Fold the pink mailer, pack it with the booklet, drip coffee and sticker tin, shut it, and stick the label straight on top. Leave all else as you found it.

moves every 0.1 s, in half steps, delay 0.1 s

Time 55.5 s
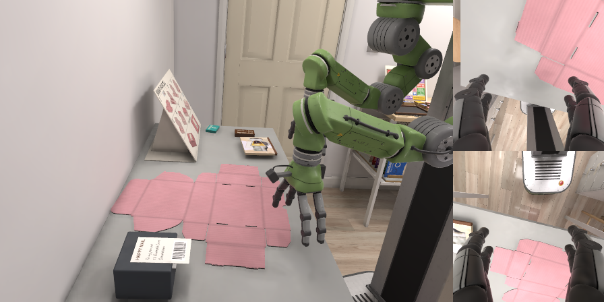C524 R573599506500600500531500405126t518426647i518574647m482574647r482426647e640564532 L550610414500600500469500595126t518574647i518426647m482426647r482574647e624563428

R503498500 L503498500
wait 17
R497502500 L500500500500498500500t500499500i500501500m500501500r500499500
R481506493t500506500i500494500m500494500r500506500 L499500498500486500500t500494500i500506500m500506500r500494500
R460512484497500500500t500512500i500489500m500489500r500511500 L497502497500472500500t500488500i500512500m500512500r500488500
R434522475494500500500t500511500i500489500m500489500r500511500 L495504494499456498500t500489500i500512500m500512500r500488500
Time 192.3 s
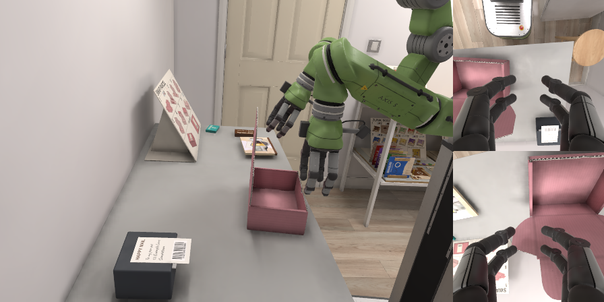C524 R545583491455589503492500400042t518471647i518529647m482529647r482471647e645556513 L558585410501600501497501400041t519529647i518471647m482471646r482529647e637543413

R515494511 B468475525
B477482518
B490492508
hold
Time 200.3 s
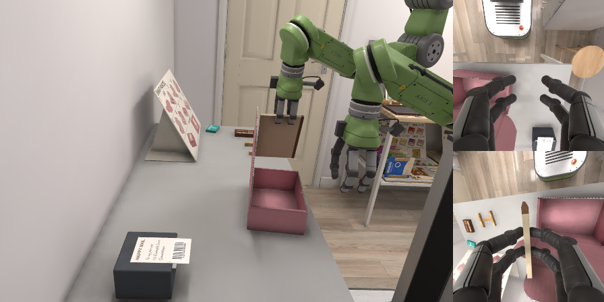C524 R548574479501596527495527404003t519488644i518507642m482508642r482489644e612531497 L575584414500600501503501400041t519529647i518471647m482471646r482529647e649543419

R501498415490504501500
R502498441493502501500
R501498470
R502498493
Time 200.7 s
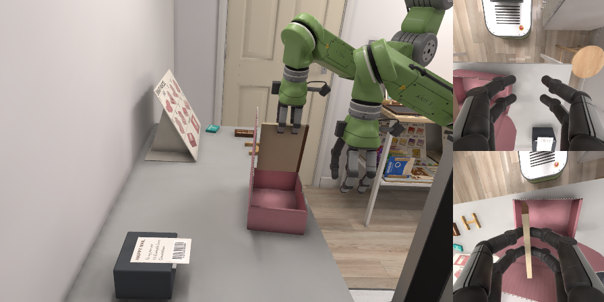C524 R547573463502598522493522403003t519488644i518507642m482508642r482489644e608531491 L575584414500600501503501400041t519529647i518471647m482471646r482529647e649543419

hold
hold
Ri500481490m500479490r500532478
hold
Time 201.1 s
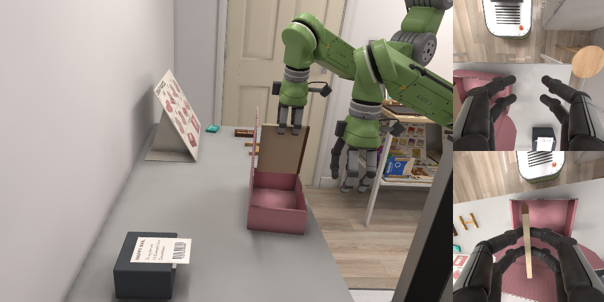C524 R547573462502598521493521403003t519488644i518507642m482508642r482489644e609531491 L575584414500600501503501400041t519529647i518471647m482471646r482529647e649543419

R498514501506502500500
R494540502516504500500e489504483
R494560508516504500500e491508487
R496568514508502501500e500524500 Le497498500
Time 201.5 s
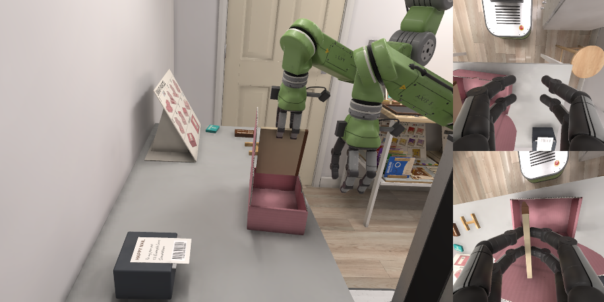C524 R546579463503596528492528404003t519488644i518507642m482508642r482489644e607532489 L575584414500600501503501400041t519529647i518471647m482471646r482529647e649543419

R499568517
R500562518
R502550514
R502536509t500520488i500481491m500480491r500533477
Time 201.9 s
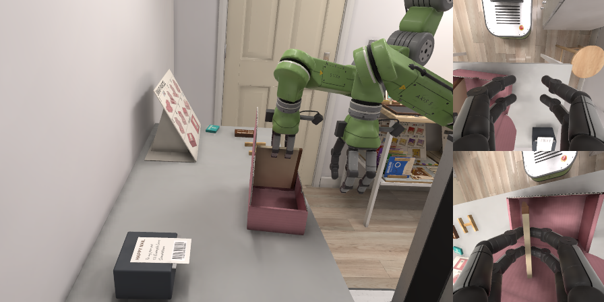C524 R545594466503595531491531405003t519488644i518507642m482508642r482489644e608539490 L575584414500600501503501400041t519529647i518471647m482471646r482529647e649543419

R499524498t500518490i500484493m500483493r500529480
R496520483503498500500t500516491i500486495m500485494r500527482
R495522473506498500500t500508496i500493497m500492497r500515492
R497524466506498500500t500499500i500499499m500499499r500500501
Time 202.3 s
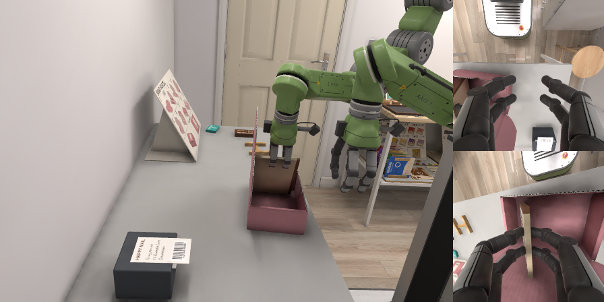C524 R544600464503595532492532406004t519488643i518508643m482509643r482490643e606539487 L575584414500600501503501400041t519529647i518471647m482471646r482529647e649543419

R499528464506500500500i500499499m500499499r500499500
R500534466506500500500t500498500i500499499m500499499r500498500
R501536473i500498499
R500536479497500500500t500499500i500499499m500499499r500499500
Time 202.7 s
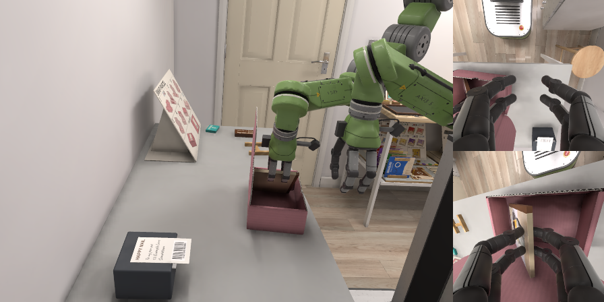C524 R544607456503593537492537408009t519486644i518511644m482511644r482487644e601536480 L575584414500600501503501400041t519529647i518471647m482471646r482529647e649543419

R501536483493500501500t500494501i500505500m500505500r500493501
R502536487490500501500t500489502i500511501m500511501r500489502
R502536493488498502500t500488502i500512501m500512501r500489502
R499532496488498502500t500491502i500512502m500512502r500491502e500500506
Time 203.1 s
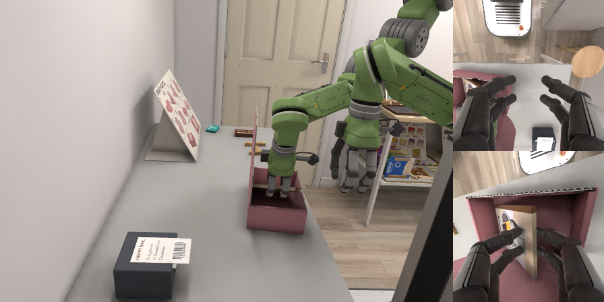C524 R543615452503594533492534406024t519478645i518518644m482519645r482479645e600535478 L575584414500600501503501400041t519529647i518471647m482471646r482529647e649543419

R502530499490500501500i500508502r500494501
R502524499491500502500t500497500i500506501m500506501r500495500
R501522502494500502500t500495500i500507500m500506500r500494500
R501520504494500502500i500506500m500505500r500495500
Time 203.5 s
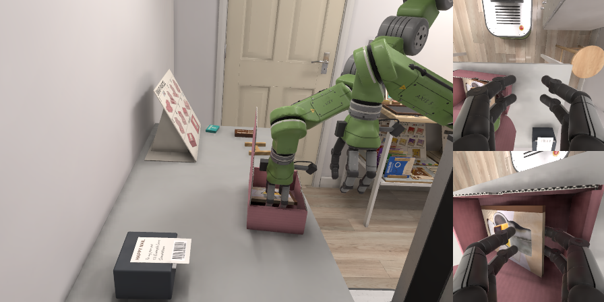C524 R543621452502596528492528404042t519471646i518528646m482529646r482471646e599536479 L575584414500600501503501400041t519529647i518471647m482471646r482529647e649542419

R502516506494500500500t500495500i500505500m500505500r500495500
R505518506494500500500t500496500i500505500m500505500r500495500
R500512506496500501500t500495500i500507500m500507500r500494500
R502510509496500501500t500496500m500508500r500495500
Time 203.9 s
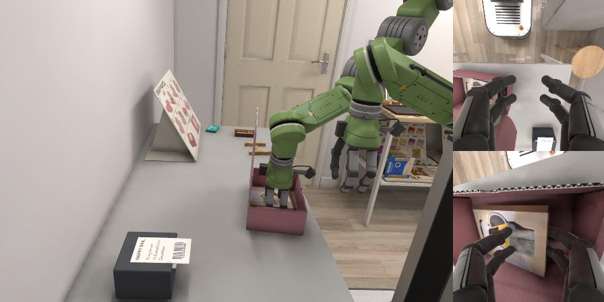C524 R543625452502597524492524403054t519465646i518535646m482535646r482465646e600537481 L575584414500600501503501400041t519529647i518471647m482471646r482529647e649542419

R502506509496500501500t500495500i500505500r500495500
R505508509496500501500t500496500r500496500
R502506509493500501500t500495500i500504500m500503500r500495500
R502506509493500501500r500496500
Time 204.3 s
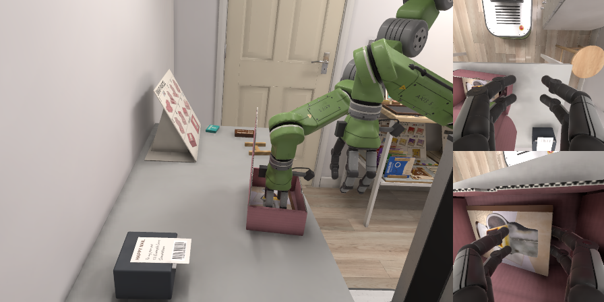C524 R543628453502598521492521403065t519459646i518541646m482542646r482460646e602540484 L575584414500600501503501400041t519529647i518471647m482471646r482529647e649542419

R502506509493500501500t500495500i500505500m500504500r500495500
R502506509493500501500m500504500r500496500
R502504506493500501500t500496500i500504500m500504500r500495500
R501502502t500496500i500505500m500505500r500493500
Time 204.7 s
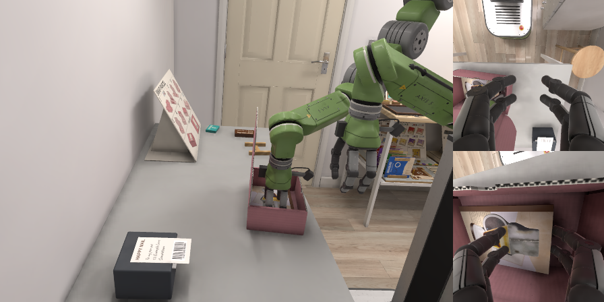C524 R543629455501599515492516402075t519454646i518546646m482546646r482455646e604543487 L575584414500600501503501400041t519529647i518471647m482471646r482529647e649542419

R503502497496500501500t500496500i500506500m500506500r500493500
R502502496494500500500t500495500i500508500m500508500
R502502496494500500500i500507500m500507500r500498500
R502502496494500500500t500496500i500509500m500508500r500497500
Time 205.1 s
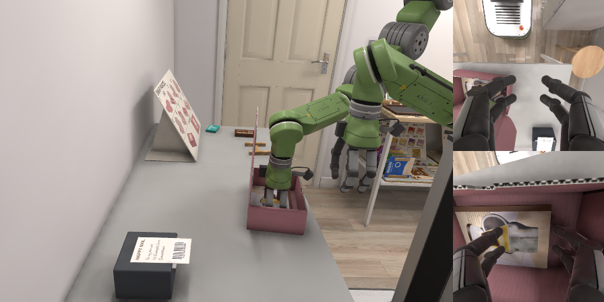C524 R543629454501599512492512401086t519449646i518551646m482551646r482448646e604544488 L575584414500600501503501400041t519529647i518471647m482471646r482529647e649542419

R503502497496500501500i500507500m500507500
Ri500506500m500506500
hold
Ri500502500m500499500
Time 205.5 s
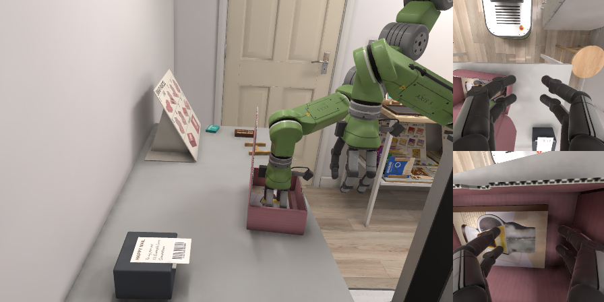C524 R543629453500600509492509401095t519446646i518557647m482559647r482446646e605545488 L575584414500600501503501400041t519529647i518471647m482471646r482529647e649542419

Rm500497500
R501494502i500501500
R503484500i500501500m500497500
R501466502i500498500
R503448503i500497500
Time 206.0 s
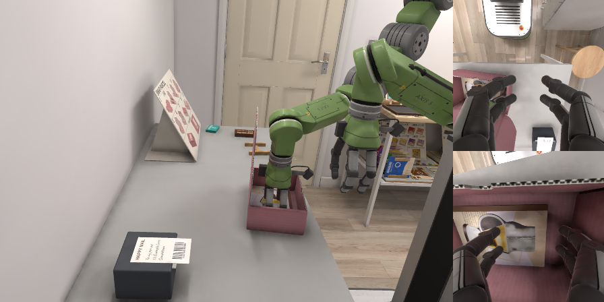C524 R543627453501600509492509401096t519446646i518558647m482555646r482446646e606545489 L575584414500600501503501400041t519529647i518471647m482471646r482529647e649542419

R508430512497500500500i500497500
R516412525492500499500
R524414537489500499500
R525434542489500499500
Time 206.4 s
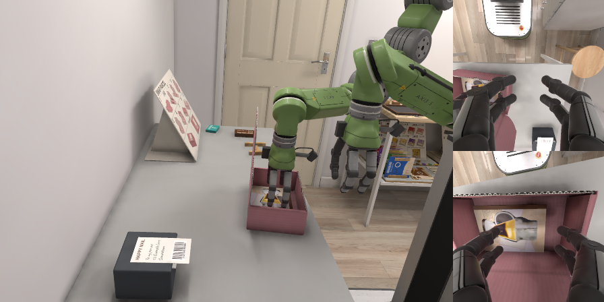C524 R545611456500600504492504400093t519446646i518555647m482555646r482446646e613549496 L575584414500600501503501400041t519529647i518471647m482471646r482529647e649542419

R519460531492500499500
R509482513
R501496504
hold
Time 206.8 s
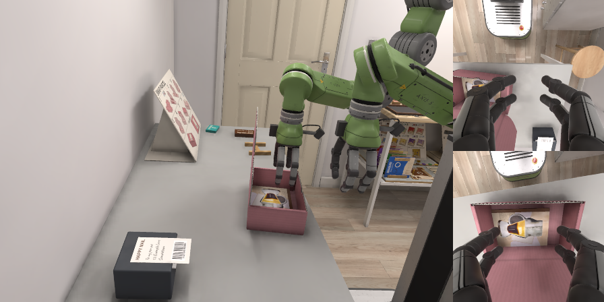C524 R549604461499600499492499400093t519446646i518555647m482555646r482446646e616550499 L575584414500600501503501400041t519529647i518471647m482471646r482529647e649542419

hold
R507500523t500505500i500494500m500495500r500506500 L504504486
R512502551t500510500i500489500 L505510466
R516506581500498500500i500495500m500495500r500506500 L504518444
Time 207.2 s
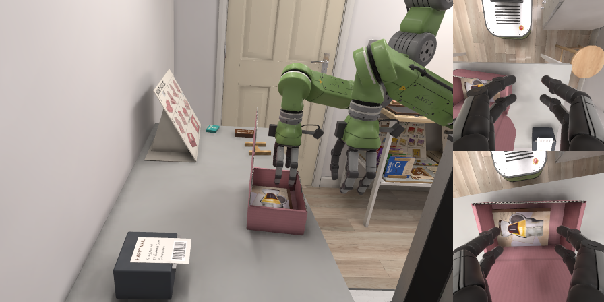C524 R549604464500600500492500400088t519449646i518552647m482552646r482448646e618551502 L575585412500600501503501400041t519529647i518471647m482471646r482529647e649543419

R516508602t500501500i500495500m500495500r500506500 L502524425
R518510611t500498500i500497500m500495500 L501526415
R518510611502498499500t500499500m500495500 L502526416497500500500
R518510611t500502500m500497500 L504520434
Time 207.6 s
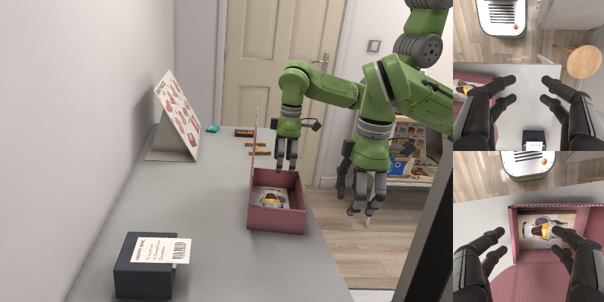C524 R553606486500600499493499400077t519452646i518546647m482547646r482455646e627555511 L575590395500600501503501400041t519529647i518471647m482471646r482529647e646545417

R520510612503498500500t500501500i500496500m500496500r500504500 L504514455
R520508612503498500500t500507500i500488499m500488499r500512499 L503506479
R520508612t500501500i500498500m500498500r500502500 L502500493
R518510613502498499500i500504500m500503500r500496500
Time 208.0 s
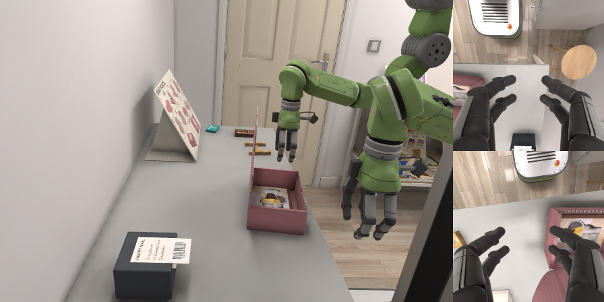C524 R557608510500600499495499400066t519457646i518538646m482539646r482462646e634556517 L575593387500600501503501400041t519529647i518471647m482471646r482529647e644545416

R517510612
R517510612503498500500i500504500
R518508611503498500500
R520508612503498500500
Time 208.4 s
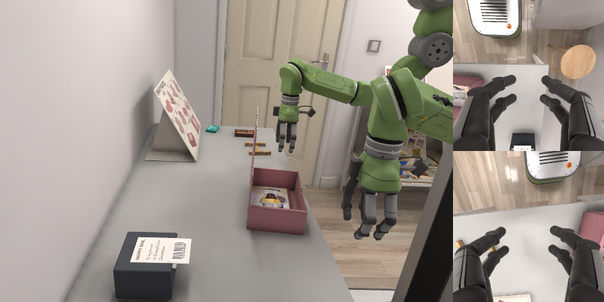C524 R561610534500600499496499400073t519455646i518544646m482544646r482456646e636556521 L575593387500600500503500400041t519529647i518471647m482471646r482529647e644545416

R520510612503498500500
R520510612
R517508609503498500500
R514506588
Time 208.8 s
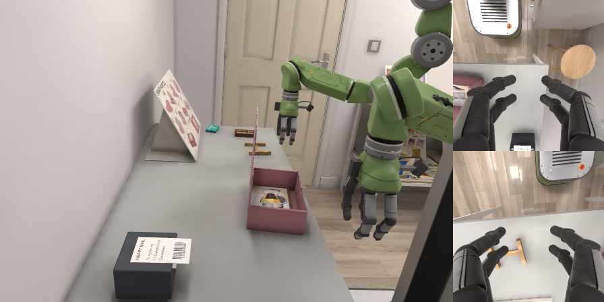C524 R565612558500600499497499400073t519455646i518544646m482544646r482455646e634556526 L575593387500600500503500400041t519529647i518471647m482471646r482529647e644545416

R509504563
R506502535
R503498510
R502498499502498499500
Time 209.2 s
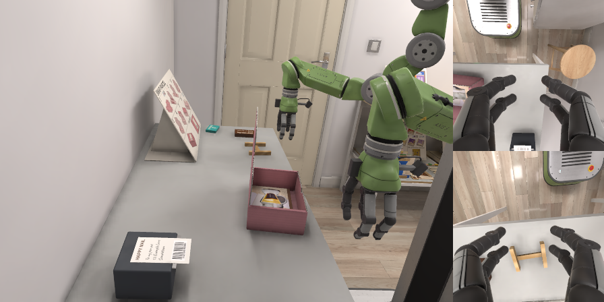C524 R567613569500600500498500400073t519455646i518544646m482544646r482455646e633555528 L575593387500600500503500400041t519529647i518471647m482471646r482529647e644545416

R502498499
hold
B500499500
B504494500
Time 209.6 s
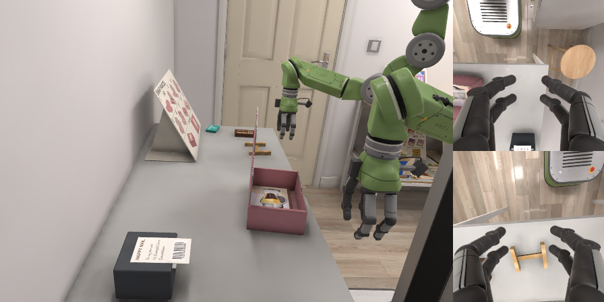C524 R567613569500600500499500400073t519455646i518544646m482544646r482455646e632555529 L575593387500600500503500400041t519529647i518471647m482471646r482529647e644545416

B511485500
B520474500
B527464500
B533457500
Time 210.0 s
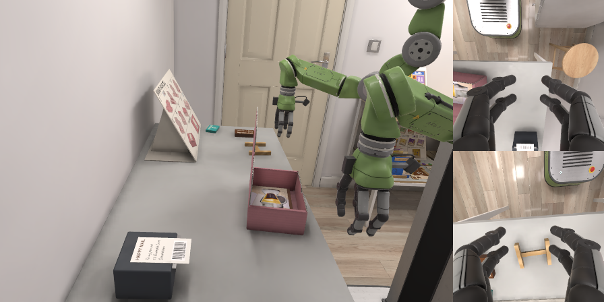C524 R562612576500600501499501400073t519455646i518544646m482544646r482455646e624555539 L570593393500600501503501400041t519529647i518471647m482471646r482529647e636545426

B536453500
B537451500
B537452501
B534456501
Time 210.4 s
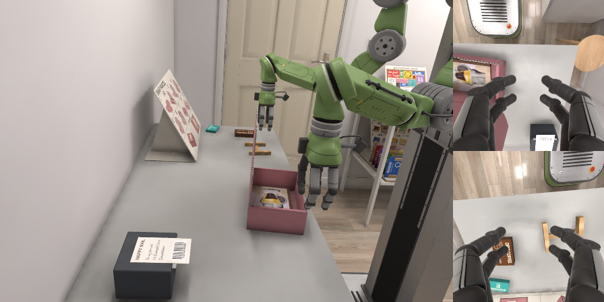C524 R544614597501600500499500400073t519455646i518544646m482544646r482455646e607555559 L551593415500600500503500400041t519529647i518471647m482471646r482529647e620545446

B529462500
B522470500
B515480500
B507491500
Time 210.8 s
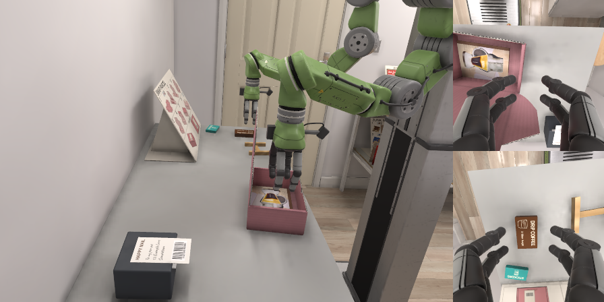C524 R531614612501600500499500400073t519455646i518544646m482544646r482455646e597555572 L540593430500600500504500400041t519529647i518471647m482471646r482529647e609545459

hold
hold
R501524486 B500500500
R493556482
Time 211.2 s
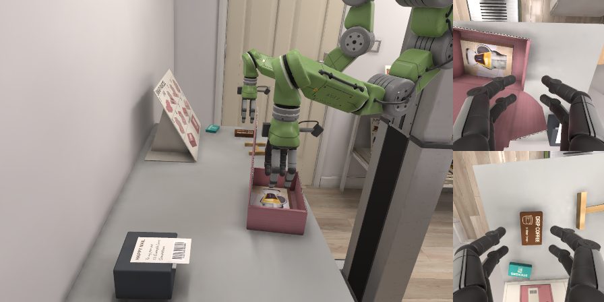C524 R531613612500600500499500400073t519455646i518544646m482544646r482455646e597556572 L540593430500600500504500400041t519529647i518471647m482471646r482529647e609545459

R492570491498500501500
R494564500
R501548502
R504526499
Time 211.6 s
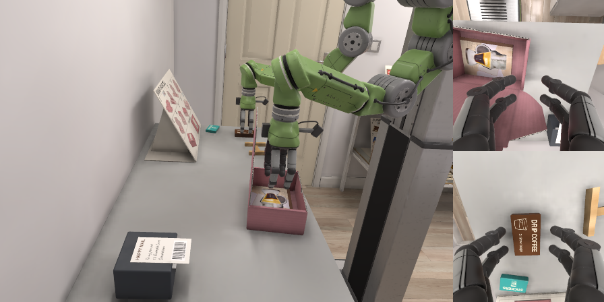C524 R530628610501600499499499400073t519455646i518544646m482544646r482455646e596558572 L538593431500600500504500400041t519529647i518471647m482471646r482529647e608545460

R505510496
R505504496
R502502499
hold
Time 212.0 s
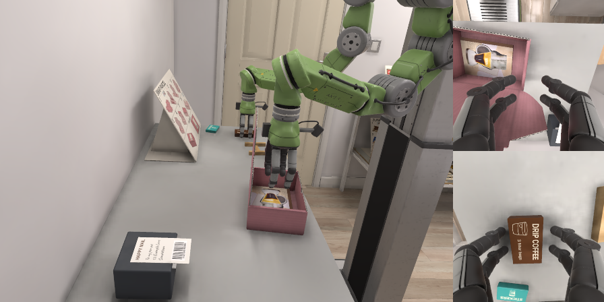C524 R530630610500600500499500400073t519455646i518544646m482544646r482455646e596558572 L539593430500600500504500400041t519529647i518471647m482471646r482529647e609545460

hold
Rt500503500i500497500m500497500r500503500
Rt500505500i500495500m500495500r500506500
Rt500505500i500495500m500495500
